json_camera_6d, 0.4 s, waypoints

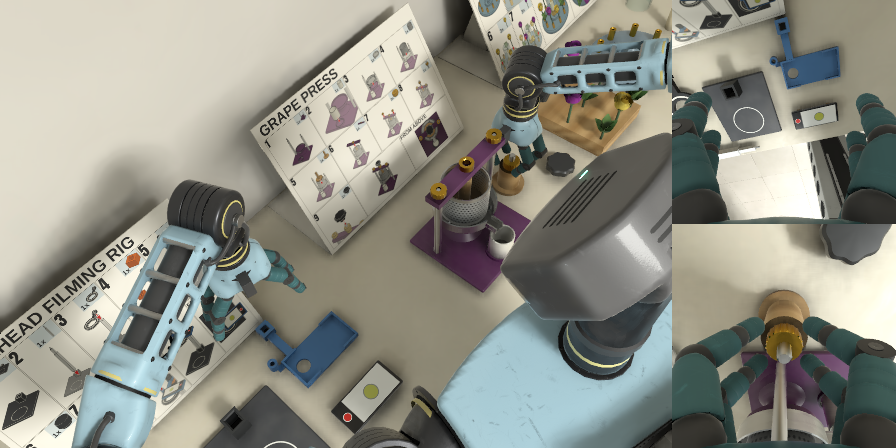R 341 -125 1171, 13 55 82, 71 52 -47, 30, tips 19 -23 131, 19 23 131, -19 23 131, -19 -23 131. L -119 110 871, 13 56 82, 85 -49 20, 112, tips 19 66 131, 19 -66 131, -19 -66 131, -19 66 131. Base. Camera 1014, -13 -55 -82
{"right": {"position": [0.341, -0.125, 1.171], "rotation": [0.688, -0.648, 0.326, 0.713, 0.523, -0.466], "gripper": 0.030, "thumb": [0.019, -0.023, 0.131], "index": [0.019, 0.023, 0.131], "middle": [-0.019, 0.023, 0.131], "ring": [-0.019, -0.023, 0.131]}, "left": {"position": [-0.119, 0.110, 0.871], "rotation": [-0.510, -0.672, 0.537, 0.850, -0.489, 0.196], "gripper": 0.112, "thumb": [0.019, 0.066, 0.131], "index": [0.019, -0.066, 0.131], "middle": [-0.019, -0.066, 0.131], "ring": [-0.019, 0.066, 0.131]}, "base": [0.000, 0.000, 0.000]}

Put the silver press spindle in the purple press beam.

{"right": {"position": [0.341, -0.125, 1.171], "rotation": [0.688, -0.648, 0.326, 0.713, 0.524, -0.465], "gripper": 0.020, "thumb": [0.019, -0.018, 0.131], "index": [0.019, 0.019, 0.131], "middle": [-0.019, 0.018, 0.131], "ring": [-0.019, -0.017, 0.131]}, "left": {"position": [-0.119, 0.110, 0.871], "rotation": [-0.510, -0.672, 0.537, 0.850, -0.489, 0.196], "gripper": 0.112, "thumb": [0.019, 0.066, 0.131], "index": [0.019, -0.066, 0.131], "middle": [-0.019, -0.066, 0.131], "ring": [-0.019, 0.066, 0.131]}, "base": [0.000, 0.000, 0.000]}
